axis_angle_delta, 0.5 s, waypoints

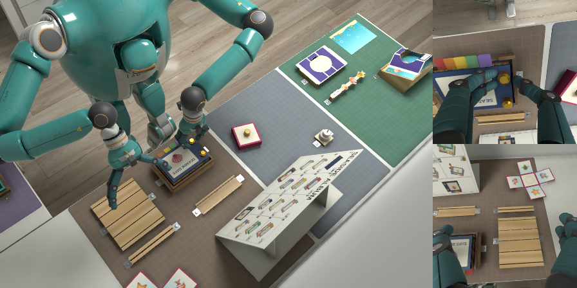R 489 -253 994, 63 -3 -77, -1 -100 3, 126, tips 0 -93 133, 12 92 135, -12 91 135. L 404 -3 877, 0 0 -100, 16 99 0, 25, tips 0 22 146, 12 -21 146, -12 -20 147. Base. Camera 914 -427 2016, -34 36 -87, 65 76 6

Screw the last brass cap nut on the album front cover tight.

right position: 0.0 0.0 0.0; index: 0.0 0.0 0.0; middle: 0.0 0.0 0.0
left position: -0.1 0.1 0.0; rotation: -0.23 0.03 -0.97 0.7; gripper: 1.2; thumb: 0.0 -0.8 -0.2; index: 0.0 0.4 -0.1; middle: 0.0 0.5 -0.2
